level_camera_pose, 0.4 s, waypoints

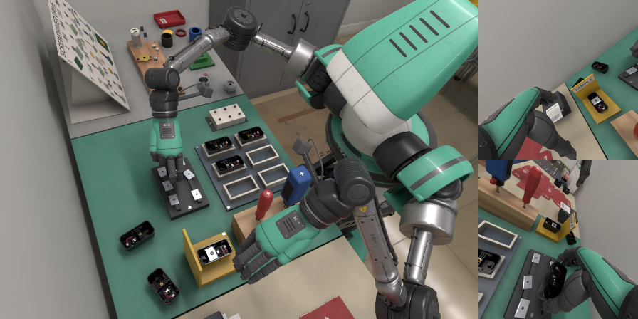R -90 697 485, -2 100 -1, 19 0 -98, 75, tips 15 -1 124, 24 89 125, 7 89 125, -10 42 56, -22 42 51. L 117 581 225, 0 100 -1, 89 0 45, 96, tips 15 12 123, 21 -106 124, 4 -106 125, -13 -107 122, -28 -104 102. Base. Camera 1584, 9 80 59, 99 -11 0
R478674371498600499519500402075t500500500i500500500m500500500r500500500l500500500 L529645306500600499589500545096t500500500i500500500m500500500r500500500l500500500 B500500500

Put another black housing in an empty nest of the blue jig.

R499674380499600499573500431060t501518500i499492500m500490499l501499501
